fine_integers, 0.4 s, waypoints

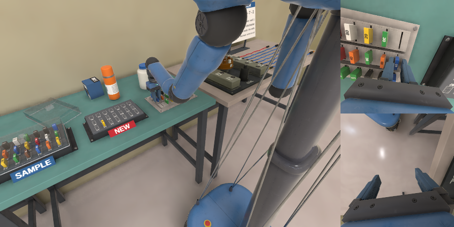R 211 -554 48, 0 0 -100, 97 24 0, 94. L 607 137 40, 0 0 -100, 0 100 0, 22. Base. Camera -234 568 614, 68 -42 -60, -56 -82 -6
21150,-55447,4761,-19404,-24702,-64,9400,60682,13690,3976,42,-31408,-5,2200,0,0,0

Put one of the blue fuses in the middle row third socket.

21140,-55448,4753,-19403,-24702,-67,9400,60691,13675,3777,54,-31432,1,0,5,10,3
